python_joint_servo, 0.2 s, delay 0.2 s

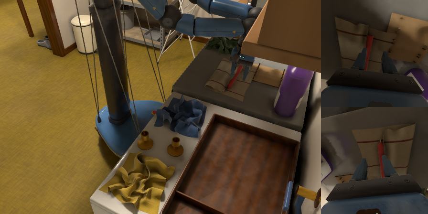R joints -15 37 57 0 -94 -75, 629 -73 917, 0 0 -100, -100 1 0, 44. L joints -17 39 55 0 -93 -74, 630 49 918, 0 0 -100, 100 -1 0, 44. Torso joints 756. Base. Camera 757 -1108 1610, -33 66 -67, 89 45 0
right.servo_j([-0.254, 0.648, 1.000, -0.002, -1.649, -1.312])
right.gripper.move(0.044)
left.servo_j([-0.293, 0.674, 0.955, 0.001, -1.627, -1.288])
left.gripper.move(0.044)
torso.move(0.756)
base.move(0.000, 0.000, 0.000)

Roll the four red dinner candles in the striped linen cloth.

right.servo_j([-0.222, 0.567, 1.135, -0.002, -1.705, -1.344])
right.gripper.move(0.029)
left.servo_j([-0.259, 0.597, 1.085, 0.001, -1.681, -1.321])
left.gripper.move(0.030)
